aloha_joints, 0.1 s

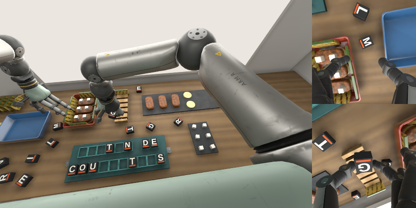R joints 95 -9 -102 83 -71 -3 113, 486 165 100, 16 12 -98, 35 92 17, 29, tips 0 -25 145, 23 77 145, 0 22 146, -23 78 145. L joints 107 45 -131 66 -83 26 1, 530 475 112, -25 1 -97, 24 97 -5, 58, tips 0 39 145, 23 -102 129, 0 -37 147, -23 -100 131. Torso joints 773. Base. Camera 129 -6 640, 58 -8 -81, -13 -99 0
[1.873, 0.789, -2.289, 1.160, -1.454, 0.455, 0.013, 0.46, 0.000, 0.039, 0.145, 0.023, -0.102, 0.129, 0.000, -0.037, 0.147, -0.023, -0.100, 0.131, 1.660, -0.160, -1.776, 1.445, -1.248, -0.059, 1.979, 0.23, 0.000, -0.025, 0.145, 0.023, 0.077, 0.145, 0.000, 0.022, 0.146, -0.023, 0.078, 0.145, 0.773, 0.000, 0.000, 0.000]

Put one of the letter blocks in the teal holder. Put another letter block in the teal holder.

[1.876, 0.796, -2.289, 1.168, -1.453, 0.452, 0.014, 0.47, 0.000, 0.039, 0.145, 0.023, -0.102, 0.129, 0.000, -0.037, 0.147, -0.023, -0.103, 0.128, 1.661, -0.164, -1.775, 1.447, -1.250, -0.060, 1.984, 0.11, 0.000, -0.016, 0.142, 0.023, 0.078, 0.145, 0.000, 0.009, 0.142, -0.023, 0.078, 0.145, 0.773, -0.003, 0.001, 0.016]
